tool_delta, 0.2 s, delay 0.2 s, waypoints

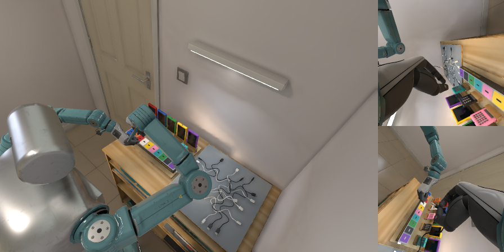R -150 639 571, 22 96 20, -68 0 74, 0, tips 18 36 106, 19 53 108, 7 46 62. L -202 820 677, 66 62 42, -54 0 84, 0, tips 15 -38 124, 16 -56 125, 6 -44 74. Base. Camera 1843, 6 71 70, 100 -9 0

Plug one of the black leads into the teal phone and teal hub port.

R500501500500500499501t500509496i502490493m500500500 L500500499499499499500t500500500i500500500m500500500 B499499386
